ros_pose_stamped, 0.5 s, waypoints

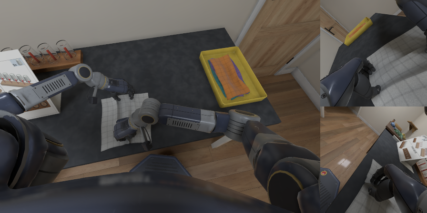R 233 167 14, 0 2 -100, -29 96 2, 14, tips 16 34 123, 21 63 125, 4 64 125, -13 59 122, -28 61 109. L 428 223 15, 1 -1 -100, -31 95 -1, 44, tips 15 -20 124, 21 -81 125, 4 -78 125, -13 -78 122, -27 -80 109. Base. Head 6 64. Camera 93 8 653, 43 4 -90, 10 -99 0
right_pose: {position: {x: 0.2335, y: 0.1672, z: 0.0144}, orientation: {x: -0.148, y: 0.989, z: 0.009, w: 0.003}}
right_gripper: {position: 0.0142}
right_thumb: {thumb_x: 0.0155, thumb_y: 0.0341, thumb_z: 0.1230}
right_index: {index_x: 0.0210, index_y: 0.0630, index_z: 0.1247}
right_middle: {middle_x: 0.0043, middle_y: 0.0638, middle_z: 0.1252}
right_ring: {ring_x: -0.0128, ring_y: 0.0592, ring_z: 0.1218}
right_little: {little_x: -0.0280, little_y: 0.0607, little_z: 0.1092}
left_pose: {position: {x: 0.4278, y: 0.2232, z: 0.0149}, orientation: {x: -0.159, y: 0.987, z: -0.006, w: 0.002}}
left_gripper: {position: 0.0440}
left_thumb: {thumb_x: 0.0149, thumb_y: -0.0203, thumb_z: 0.1239}
left_index: {index_x: 0.0210, index_y: -0.0810, index_z: 0.1253}
left_middle: {middle_x: 0.0040, middle_y: -0.0776, middle_z: 0.1250}
left_ring: {ring_x: -0.0126, ring_y: -0.0776, ring_z: 0.1220}
left_little: {little_x: -0.0271, little_y: -0.0795, little_z: 0.1095}
base: {forward: 0.0000, left: 0.0000, turn_left: 0.000}
head: {pan: 0.101, tilt: 1.120}

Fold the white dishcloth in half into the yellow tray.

right_pose: {position: {x: 0.2335, y: 0.1672, z: 0.0144}, orientation: {x: -0.149, y: 0.989, z: 0.008, w: 0.000}}
right_gripper: {position: 0.0181}
right_thumb: {thumb_x: 0.0155, thumb_y: 0.0305, thumb_z: 0.1240}
right_index: {index_x: 0.0209, index_y: 0.0640, index_z: 0.1248}
right_middle: {middle_x: 0.0043, middle_y: 0.0644, middle_z: 0.1244}
right_ring: {ring_x: -0.0128, ring_y: 0.0591, ring_z: 0.1218}
right_little: {little_x: -0.0279, little_y: 0.0613, little_z: 0.1093}
left_pose: {position: {x: 0.4276, y: 0.2252, z: 0.0149}, orientation: {x: -0.163, y: 0.987, z: -0.009, w: 0.001}}
left_gripper: {position: 0.0536}
left_thumb: {thumb_x: 0.0149, thumb_y: -0.0097, thumb_z: 0.1243}
left_index: {index_x: 0.0210, index_y: -0.0771, index_z: 0.1253}
left_middle: {middle_x: 0.0040, middle_y: -0.0798, middle_z: 0.1255}
left_ring: {ring_x: -0.0126, ring_y: -0.0777, ring_z: 0.1220}
left_little: {little_x: -0.0271, little_y: -0.0797, little_z: 0.1095}
base: {forward: 0.0001, left: -0.0002, turn_left: 0.000}
head: {pan: 0.101, tilt: 1.119}
